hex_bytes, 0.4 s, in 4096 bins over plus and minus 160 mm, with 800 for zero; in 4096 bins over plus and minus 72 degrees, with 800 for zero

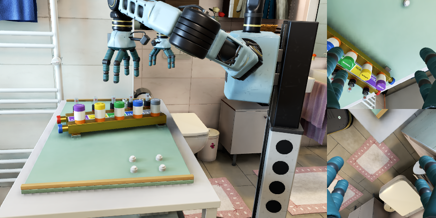R 0 244 1497, 0 100 0, -85 0 52, 99, tips 19 -58 131, 19 57 131, -19 58 131, -19 -58 131. L -123 182 889, -1 100 0, -42 -1 -91, 101, tips 18 58 131, 19 -58 131, -19 -58 131, -19 58 131. Base. Camera 432, 1 31 95, 100 -4 0

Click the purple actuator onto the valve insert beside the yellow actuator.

8038048028008008001BF8008008008008008008008008008008008008098017FA800800800199800800800800800800800800800800800800800800800
